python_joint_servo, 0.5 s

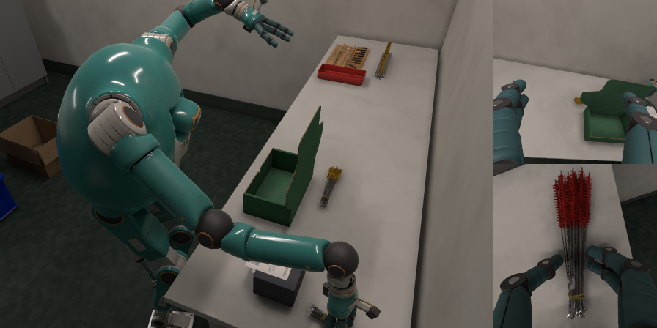R joints 55 30 27 57 5 -93 104, 585 -512 24, 17 -12 -98, -59 -81 -1, 32, tips 0 -25 145, 12 25 146, -12 25 146. L joints 12 88 35 137 -99 55 -47, 445 266 423, 81 -40 -42, -37 -91 17, 126, tips 0 75 145, 12 -74 147, -12 -74 147. Torso joints 457. Base. Camera 370 -968 894, -3 78 -63, 100 3 0
right.servo_j([0.952, 0.528, 0.468, 0.987, 0.088, -1.623, 1.807])
right.gripper.move(0.032)
right.move_thumb(0.000, -0.025, 0.145)
right.move_index(0.012, 0.025, 0.146)
right.move_middle(-0.012, 0.025, 0.146)
left.servo_j([0.209, 1.538, 0.614, 2.390, -1.721, 0.958, -0.828])
left.gripper.move(0.126)
left.move_thumb(0.000, 0.075, 0.145)
left.move_index(0.012, -0.074, 0.147)
left.move_middle(-0.012, -0.074, 0.147)
torso.move(0.457)
base.move(0.000, 0.000, 0.000)

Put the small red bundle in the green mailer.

right.servo_j([0.955, 0.535, 0.468, 1.029, 0.095, -1.667, 1.791])
right.gripper.move(0.014)
right.move_thumb(0.000, 0.005, 0.132)
right.move_index(0.012, 0.001, 0.138)
right.move_middle(-0.012, 0.000, 0.138)
left.servo_j([0.208, 1.537, 0.615, 2.390, -1.720, 0.959, -0.829])
